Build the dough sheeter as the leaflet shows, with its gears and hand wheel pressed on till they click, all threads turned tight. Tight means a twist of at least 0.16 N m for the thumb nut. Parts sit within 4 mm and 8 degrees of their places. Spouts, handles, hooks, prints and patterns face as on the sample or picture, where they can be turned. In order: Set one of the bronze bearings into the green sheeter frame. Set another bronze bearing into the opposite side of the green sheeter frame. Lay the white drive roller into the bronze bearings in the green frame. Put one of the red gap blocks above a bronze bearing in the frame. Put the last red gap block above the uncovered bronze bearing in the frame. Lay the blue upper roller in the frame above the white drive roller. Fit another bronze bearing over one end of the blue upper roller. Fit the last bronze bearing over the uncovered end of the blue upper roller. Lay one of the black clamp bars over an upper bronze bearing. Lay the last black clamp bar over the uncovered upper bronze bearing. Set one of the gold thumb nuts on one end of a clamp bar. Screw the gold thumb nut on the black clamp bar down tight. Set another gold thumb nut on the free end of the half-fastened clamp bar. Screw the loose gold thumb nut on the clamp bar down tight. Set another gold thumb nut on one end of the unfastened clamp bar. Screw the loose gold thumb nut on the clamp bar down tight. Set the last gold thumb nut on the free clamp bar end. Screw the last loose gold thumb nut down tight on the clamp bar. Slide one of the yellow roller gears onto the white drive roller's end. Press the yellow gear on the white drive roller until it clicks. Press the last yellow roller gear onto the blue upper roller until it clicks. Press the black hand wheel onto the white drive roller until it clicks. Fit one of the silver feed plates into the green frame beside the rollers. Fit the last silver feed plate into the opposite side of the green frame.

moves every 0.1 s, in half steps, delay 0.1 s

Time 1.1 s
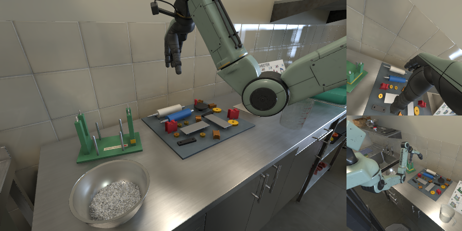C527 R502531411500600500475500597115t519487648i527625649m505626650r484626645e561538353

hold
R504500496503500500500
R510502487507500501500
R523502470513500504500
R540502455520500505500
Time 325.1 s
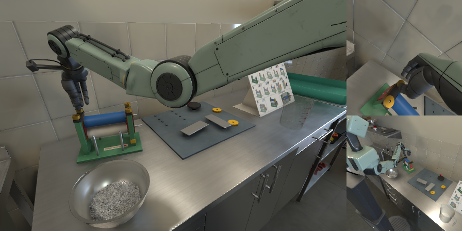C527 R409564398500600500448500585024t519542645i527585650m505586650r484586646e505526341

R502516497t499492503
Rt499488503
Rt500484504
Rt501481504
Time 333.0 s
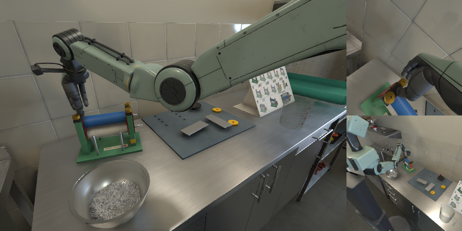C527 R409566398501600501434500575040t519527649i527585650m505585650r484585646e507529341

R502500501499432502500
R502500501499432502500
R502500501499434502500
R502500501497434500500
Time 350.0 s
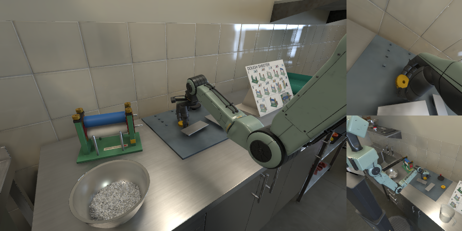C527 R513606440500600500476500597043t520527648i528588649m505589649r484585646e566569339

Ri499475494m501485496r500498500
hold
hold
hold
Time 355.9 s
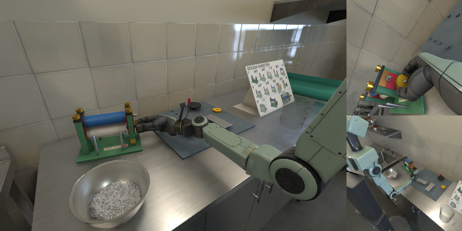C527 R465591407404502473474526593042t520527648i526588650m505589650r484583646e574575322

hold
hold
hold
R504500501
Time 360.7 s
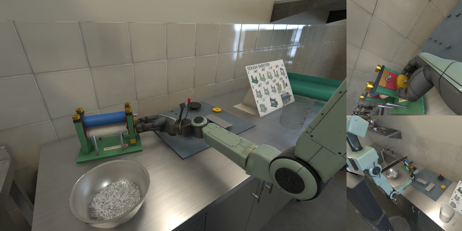C527 R464591407404502473474526593044t519526648i527589650m504590650r484583646e574575322

Rt500500499i500501500m500501500
Rt500498500i500503500m500503500r500504500
Rt500492500i500507500m500507500r500508500
Rt500491501m501506500r500510500
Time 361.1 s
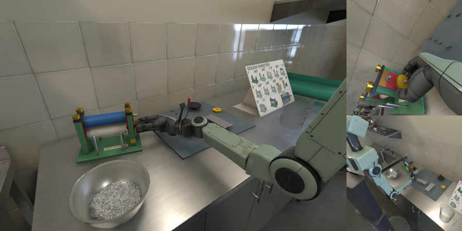C527 R464591407404502473474526593049t519524648i527592650m504593650r484586646e574575322

Rt500494501i500503500m501502500
Ri500499500m501499500
Rt500501500m500498500
hold
hold
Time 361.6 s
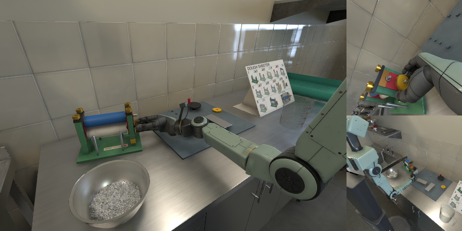C527 R464591407404502473474526593059t519517649i527595650m505596650r484595646e574575322

R506500502
R515498503
R525498506
R531500507
R527500507
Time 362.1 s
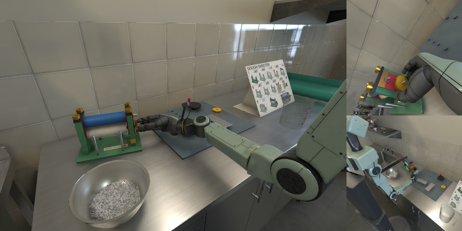C527 R467591407404502473474526593059t519518649i527595650m505595650r484595646e575575321

R517500504
R508500503
hold
hold
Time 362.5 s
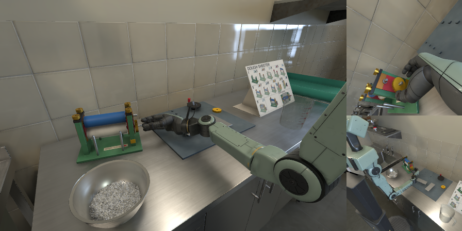C527 R471591409404502473474526593059t519518649i527595650m505595650r484595646e577575320

hold
Rt500497501i500504501m500501500r500499499
Rt500488502i501514502m501509501r500483493
Rt500477501i502520501m502520501r502460472
Rt501474498i503524498m503526500r503457450
Rm502521498r499472448
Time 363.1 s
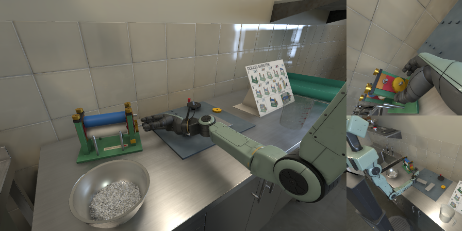C527 R471591409404502473474526593082t519505650i528609652m506604651r487575636e577575321

Ri502509498r501492463
Rr501501485
Ri500501500r501500494
Rt500499500
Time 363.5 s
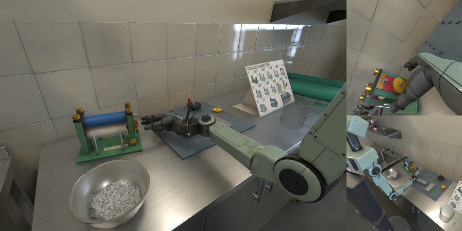C527 R471591409404502473474526593115t520488648i531625649m508625649r486548582e577575321

R500498500t500506501i500498500m500497500r500500498
R501490498t500509501i500496500m500494500r500500499
R503480492500498500500t500513501i500494500m500491500
R506462485502496501500i500494499m501489500
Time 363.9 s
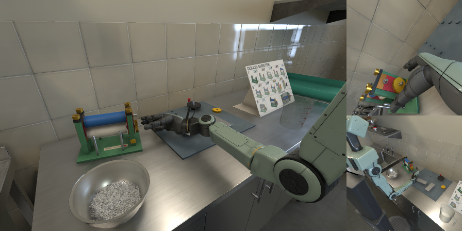C527 R471590409404502473474526593111t520491648i530619651m508623649r486548580e577575320

R508442479500494503500i500494498m501489500
R515422469499490502500t500503499i500493499m500489501
R520412458497490498500t500502498i500492500m500489501
R517424441492492487500t500506499i500490500m500489500
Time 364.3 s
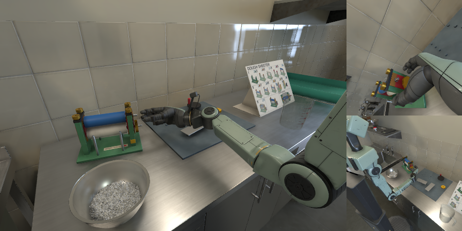C527 R474578404405501468470526592089t520502649i530611650m508609650r486548580e579576317

R515444427489494478500t500509500i500489500m500489500
R508478433484502471500t499510500i500489500m500495500
R500518444480510466500t499511500i500495500m500495500
R498542454479516463500t500508500i500495500
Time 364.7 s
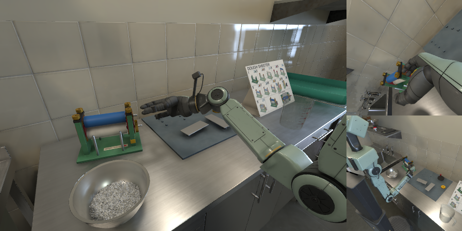C527 R477566390407513466473538588068t520510649i530598650m508596650r486548580e582577310

R500556466482522460500t500505500i500496500m500494499r500500499
R503564475486526461500t500499500i500499500m500499500r501500500
R507566480491530464500t500501500i501500500r501500500
R510564485495534465500r500500501
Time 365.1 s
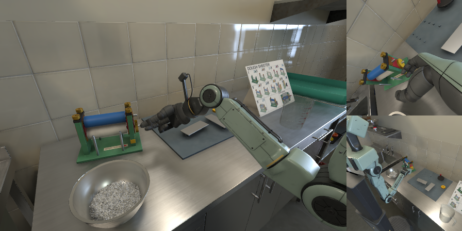C527 R477579382409536479502554584056t519518649i530593650m508592649r487548579e584577307

R512556489502536470500r499500500
R516546492510536472500
R517536493514538476500
R515518496523540482500
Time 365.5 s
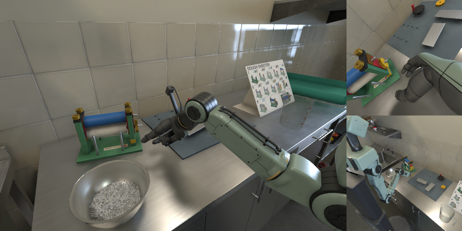C527 R481592380417556503536549579056t519518649i531594650m508593650r486548580e585577305

R513502499528538488500
R505486503532536496500
R494476508538536502500
R470468515542532510500
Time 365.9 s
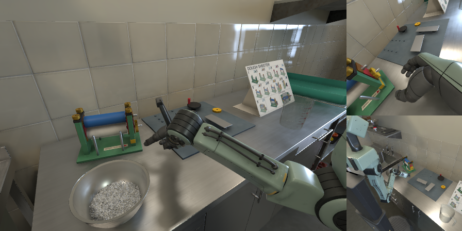C527 R484593382429559538562530572056t519519649i531594650m508593650r486548580e584577305

R446468521543526515500
R438478525536518515500
R442490527524510512500
R458498524511504508500
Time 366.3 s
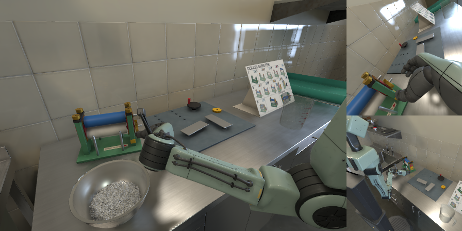C527 R474586387435537566574515565056t519519649i531594650m508593650r486548580e572576308

R477500516507502505500
R490500508
hold
hold
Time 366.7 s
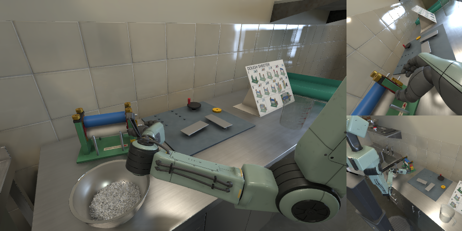C527 R468586391435529570575514564056t519519649i531594650m508593650r486548580e566575309

R497502505
R492506511
R483510520
R474512526
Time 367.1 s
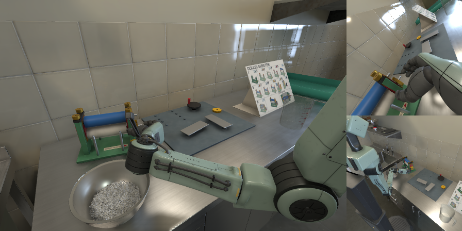C527 R467586392435529570575514564056t519519649i531594650m508593650r486548580e564574310

R476510524
R481508521
R487506515
R491504509
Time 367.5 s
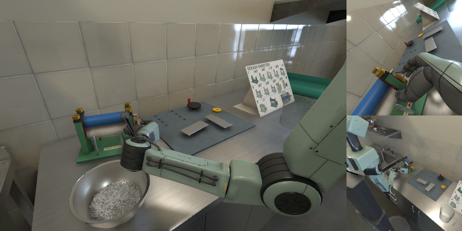C527 R462589397435529570575514564056t519519649i531594650m508593650r486548580e559573312

R497502505
hold
R499500502t500502500i499498500m500499500
Rt500505500i499495500m500495500
Rt500509500i500491500m500492500
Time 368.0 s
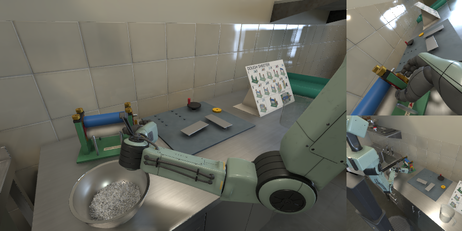C527 R461589399435530570575514564055t519519649i531594650m508593650r486548580e557572313

Rt500511500i500489500m500489500
Rt500511500i500489500m500489500
Rt500500499i500499500m500499500
Rt501510498i499496499m500497498r500500499
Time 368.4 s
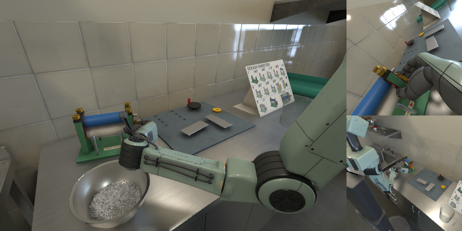C527 R461589399435530570575514564040t519525649i531585651m508585651r486548580e557572313

Rt502525493i498490497m500491496r500500496
Rt504539487i498482494m499483493
Rt504541486i498481494m499482493r500500496
Rt504541485i498480494m499480492r500500497
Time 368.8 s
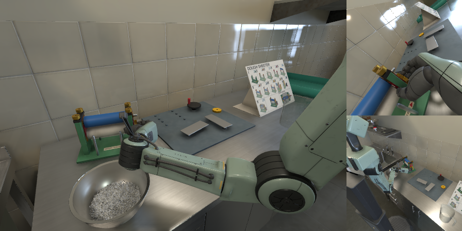C527 R461589399435530570575514564038t519527648i531583650m508584649r486548577e557572313

Rt505540486r500500497
Rr500501497
Rr500501497
Rr500501497
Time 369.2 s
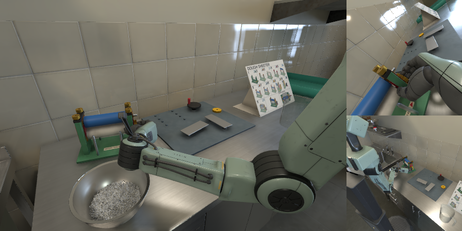C527 R460589399435530570576513564036t519528648i531583649m508584649r486549573e557572313

Rr500501497
Rr500501497
Rr500501498
Rr500502498
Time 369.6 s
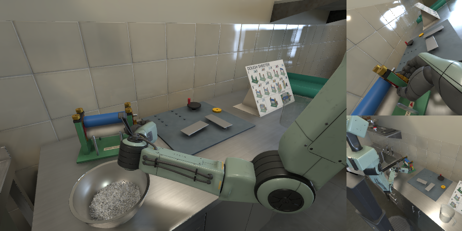C527 R460589399435530570576513564036t519528648i531583649m508584649r486550569e557572313

hold
hold
hold
hold
hold
hold
hold
hold
hold
hold
hold
hold
Rt506540486
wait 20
R500502503
R496502502
R494502501
R493502500m499479492
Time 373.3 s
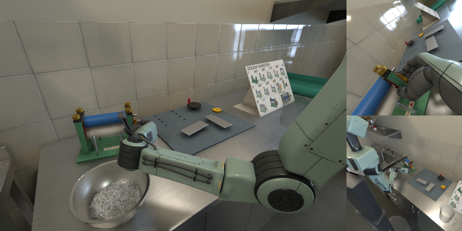C527 R460589399436530571576513564036t519528648i531583649m508584649r486552567e556572313

hold
Rt506539486
hold
hold
Ri498480494
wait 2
R499500502i497480494
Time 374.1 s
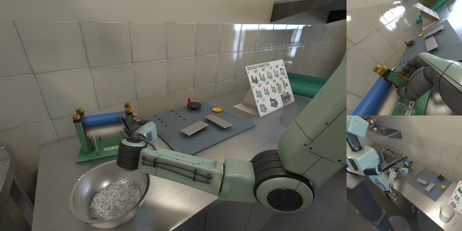C527 R460589398436530571576513563036t519529648i531583650m508584649r486552567e556572313

R503500502t504530491i498485496m499484494
Rt501511498i499495499m500495498
Rt500500499i501500500m500501500
Rt500499500i500501500
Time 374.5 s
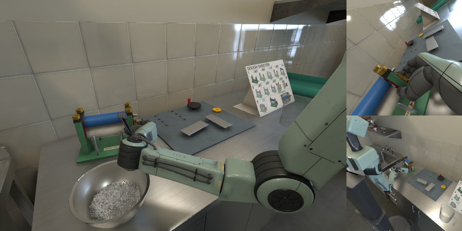C527 R460589398436530570576513564037t519527648i531584650m508584649r486552567e557572313

Rm500501500
Rt500501500i500501500m500501500
Rt500499500i500503500m500503500
Rt500495500i500507500m500507500r500498504
Rt500491500i500509500m500508500r500497507
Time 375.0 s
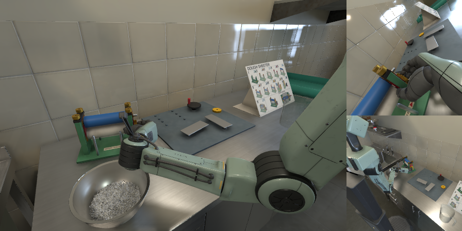C527 R460589399435530570575514564042t519525648i531586650m508586650r486552567e557572313

Rt500493500i500506500r500497508
Rt500497500m500505500r500498507
Ri499501500r500499505
Rt501501500m500504501r500500504
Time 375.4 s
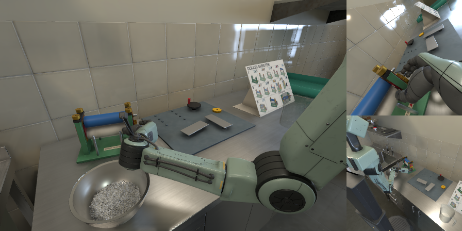C527 R461589398435530570575514564057t519517648i531593650m508593649r486548576e557572313

hold
Rt500501500
Rm501503501
Rm501503501
hold
R504498498
R509496494
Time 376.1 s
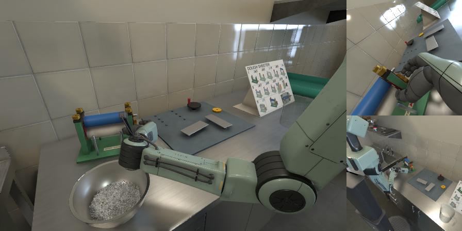C527 R461589398435530570575514564056t519519648i531594650m508594650r486548579e557572313

R515494486
R521492478
R524490473m500498499
R524488473m500497499
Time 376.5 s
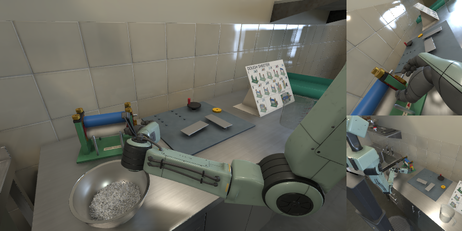C527 R464588395435530570575514564058t519519648i530594650m509597651r486548579e561574311

R518490481
R511494488
hold
hold
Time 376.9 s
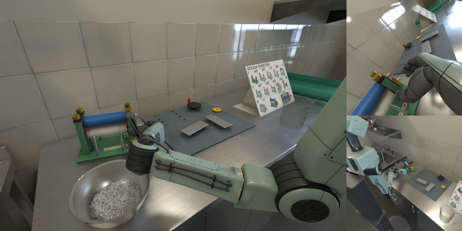C527 R468586391435530570575514564056t519519648i530594650m508594650r486548579e566575309

hold
R502500501t500499500i500501500
Rt500493502i500509502m499505501r500499506
Rt500481502i499520502m499515502r499503531
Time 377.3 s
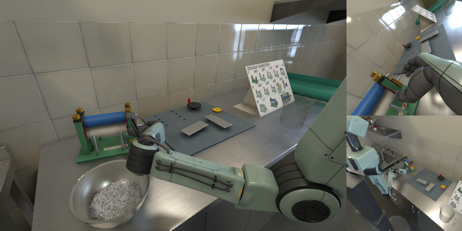C527 R468586391435530570575514564057t519518648i530595650m508594650r486548580e566575309

Rt500474500i497523501m498525501r498526557
Rt500476497i497521497m497526499r498569558
Rm498517498r499568535
Rr499551508
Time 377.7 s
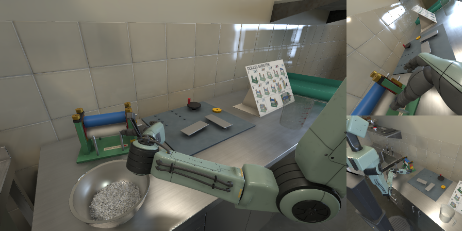C527 R468586391435530570575514564112t519491648i528621650m506621651r484591645e566575309

Rr500522498
hold
hold
hold
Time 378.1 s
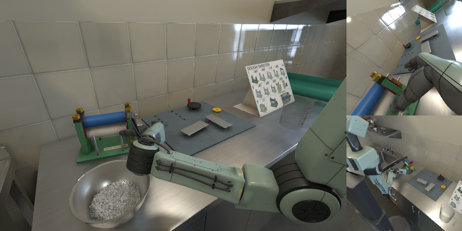C527 R468586391435530570575514564115t519487647i527625649m505625650r484626646e566575309

hold
R498502503498496496500t500507501i500495501m500497500r500498500
R495504507495490489500t500511501i500491501m500494500r500494500
R495506511493482483500t500513501i500489501m500491500r500491500
R494508515493474475500t500512500i500489500m500490500r500490500
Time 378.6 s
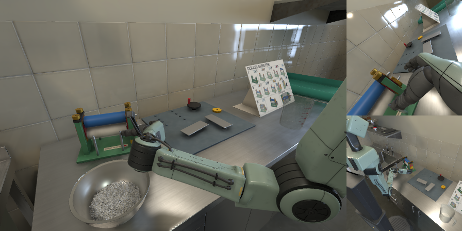C527 R467587392433535565572511568105t519495648i527618650m505621650r484622646e566575310

R493508520495466469500t500511500i500490500m500489500r500490500
R492508519497460466500t500511500i500489500m500489500r500490500
R494504515501458467500t500508500i500489500m500489500r500489500
R498502513506458470500t500507500i500495500m500489500r500489500
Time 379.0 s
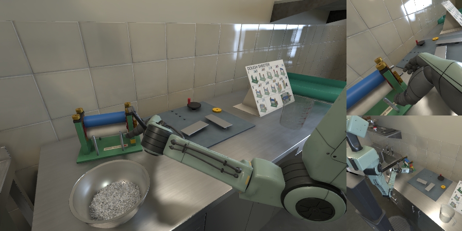C527 R465590395429554545553499585078t519509648i527604650m505608650r484609646e570575310

R501498513511458474500i500496500m500495500r500490500
R504494512516458477500t500503500i500499500m500495500r500496500
R508492516522460479500t500506500i500496500m500499500r500497500
R513486516527464482500t501508500i500495500m500498500
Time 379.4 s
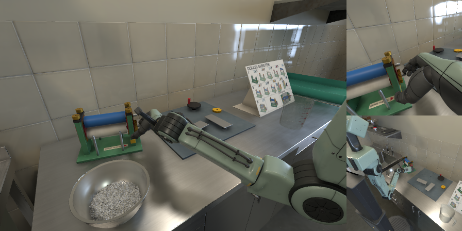C527 R466590397429565528522482596065t519514648i527599650m505598649r484599646e576576310

R516480516530466485500t501509500i500494500m501498500r500495500
R523480516532472486500t500497500i500500499m500499500r499500500
R525476517532478489500i500502500r500501500
R521480512525486493500
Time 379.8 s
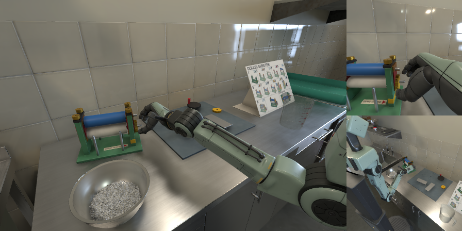C527 R470585401430567526496459591057t520520649i527595650m505597650r484596646e581577308

R513486509515492496500
R507496505507496497500
R502500501
hold
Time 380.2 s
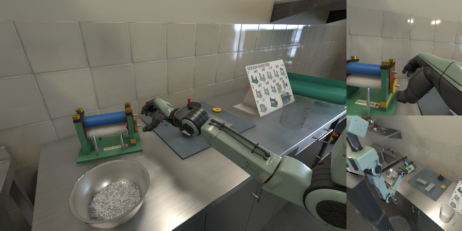C527 R472583402431566529489451586063t519516648i527597650m505597650r484598646e583577307

hold
R493506503
R487512505
R477522508
R469528513
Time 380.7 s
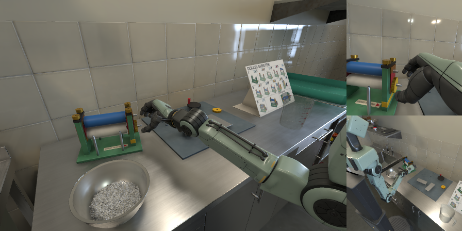C527 R470585403431566529489451586063t519516648i527597650m505597650r484598646e582577307

R472526512
R479520509
R484514506
R488512504
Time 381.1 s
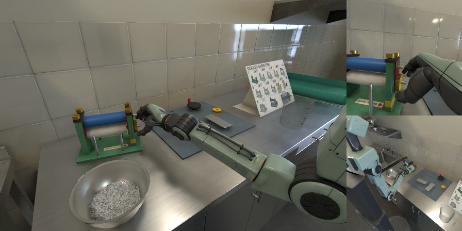C527 R465590406431566529489451586063t519516648i527597650m505597650r484598646e578576311

hold
hold
hold
Rt500504500i500496500m500497500r500496500
Rt500508500i500493500m500493500r500493500
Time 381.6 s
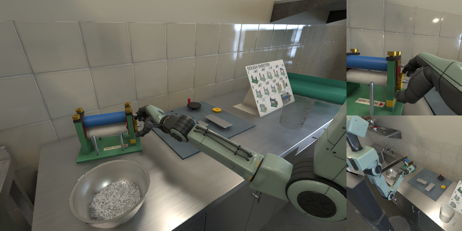C527 R463591406431566529489451586062t519516648i527597650m505597650r484598646e577576312

Rt500511500i500490500m500490500r500490500
Rt500511500i500489500m500489500r500489500
Rt500504500i500499500m500494500r500495500
Rt501512498i500492498m500499499r500497500
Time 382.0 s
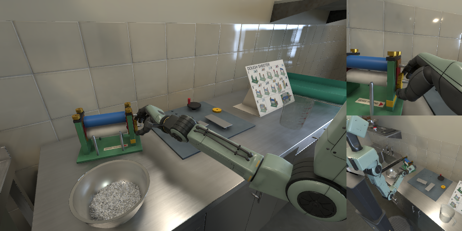C527 R464591406431566529489451586045t519523649i527589651m505586650r484586646e577576312

Rt503527493i500484496m500497498
Rt504539487i499476494m500494497
hold
Rt504539487i499472493m500493499r500498500
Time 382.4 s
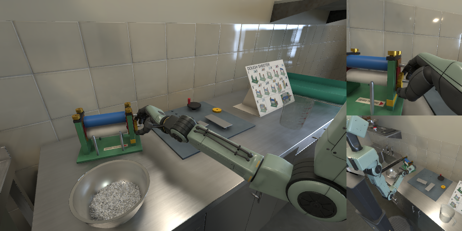C527 R464591406431566529489451587039t519527648i527590650m505581647r484585646e577576311

Rt505538487r500496500
Ri500471493
Rt505535489i499472493
R502498504t504530492i499477495m500502501
R504498505t504527493i499478496m500503501
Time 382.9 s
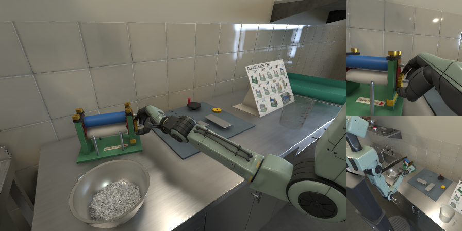C527 R464591406431566529489451587036t519528648i528590650m505576647r484581646e577576311

R508498506t504524494i499480496m500503501
R510498507t503522494i499481496m500503500
R508498506t503521495i499483497m500502501
R507498505t502521495i499482496
